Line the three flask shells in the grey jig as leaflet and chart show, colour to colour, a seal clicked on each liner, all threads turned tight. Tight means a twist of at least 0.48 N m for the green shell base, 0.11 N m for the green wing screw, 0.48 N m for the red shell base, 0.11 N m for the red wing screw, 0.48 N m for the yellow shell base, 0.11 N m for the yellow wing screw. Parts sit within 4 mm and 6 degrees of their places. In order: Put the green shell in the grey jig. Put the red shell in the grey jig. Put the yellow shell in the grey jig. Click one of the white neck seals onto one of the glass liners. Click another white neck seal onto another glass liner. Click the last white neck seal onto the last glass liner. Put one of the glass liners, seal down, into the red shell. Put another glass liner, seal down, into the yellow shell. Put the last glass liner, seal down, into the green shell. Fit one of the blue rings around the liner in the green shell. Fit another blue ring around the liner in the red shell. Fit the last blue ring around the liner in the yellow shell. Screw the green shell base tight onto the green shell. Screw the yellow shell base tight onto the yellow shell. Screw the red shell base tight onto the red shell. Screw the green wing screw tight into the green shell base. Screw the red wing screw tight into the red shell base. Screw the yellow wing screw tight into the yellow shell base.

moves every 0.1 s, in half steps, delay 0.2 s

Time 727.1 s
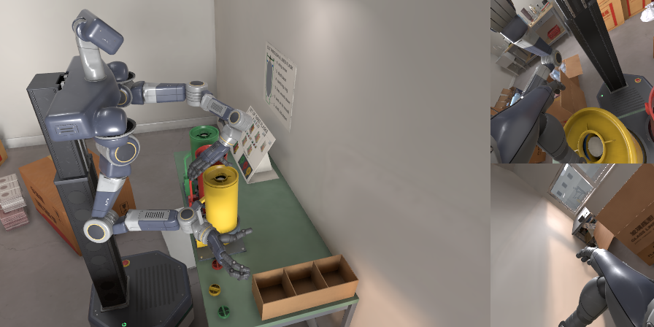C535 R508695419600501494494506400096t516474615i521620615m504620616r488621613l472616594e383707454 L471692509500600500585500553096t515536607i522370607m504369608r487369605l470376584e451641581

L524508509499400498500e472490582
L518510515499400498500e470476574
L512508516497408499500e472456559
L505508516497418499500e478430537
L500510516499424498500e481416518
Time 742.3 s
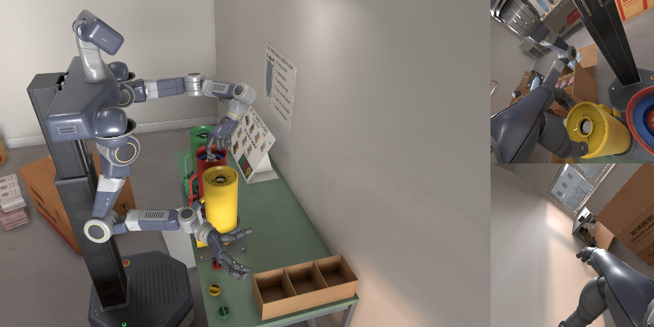C535 R508695419600501494494506400096t516474615i521620615m504620616r488621613l472616594e383708454 L478675525503600492575503566067t515494624i524413625m506412625r490460566l479461560e447637596

L498498501
Ll501500500
Lr500500501
Lt500501500
R497500502 L497502502
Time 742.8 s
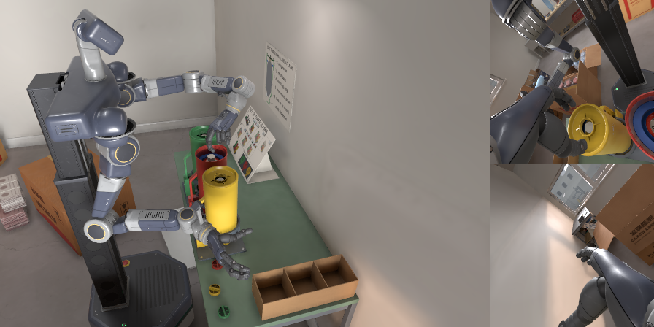C535 R508695419600501494494506400096t516474615i521620615m504620616r488621613l472616594e383708454 L478671527503599490574504568062t515492624i524415625m506414625r490460566l479461559e446636599

R498512501e503516501 L498514501e500514500
R497530499e503534501 L498530501e500530500
R498544501e503544501 L498542501e500544500
R498548501e501544502 L498550501e500548500
R497548502e501542502 L496550500e500548500
R497542502e501542502 L496542500e500544500
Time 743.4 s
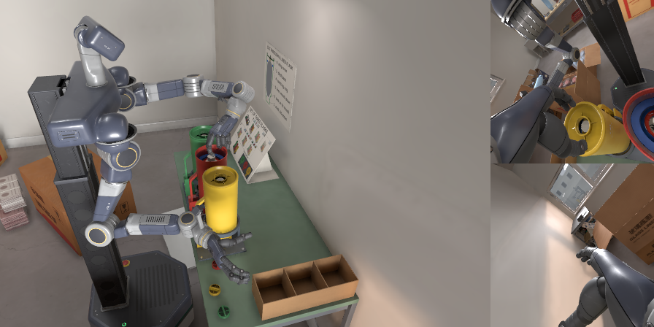C535 R508701419600501494494506400096t516474615i521620615m504620616r488621613l472616594e383713454 L478678527503599490574504568063t515492624i524415625m506414625r490460566l479461559e446642599

R498534501e503542501 L498534501e500538500
R497522499e505540501 L498524501e501530497
R498508501
hold
hold
